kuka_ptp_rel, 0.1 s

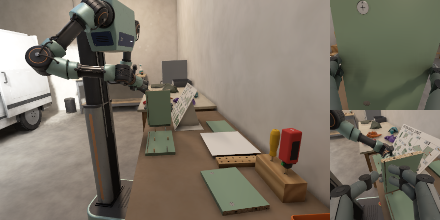R joints -41 37 129 97 -64 2, 228 -109 320, 5 93 -37, 100 -5 0, 16, tips 0 -20 144, 12 14 145, -12 14 145. L joints -19 -1 75 97 -79 -34, 294 4 173, 22 -98 0, -98 -22 1, 126, tips 0 84 140, 12 -79 143, -12 -79 143. Torso joints 898. Base. Camera 564 -1123 458, -20 95 -25, 98 19 -4

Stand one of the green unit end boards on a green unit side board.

R: GRIP(8.0)
R: SET_thumb({thumb_x 0.0, thumb_y -1.4, thumb_z 0.6})
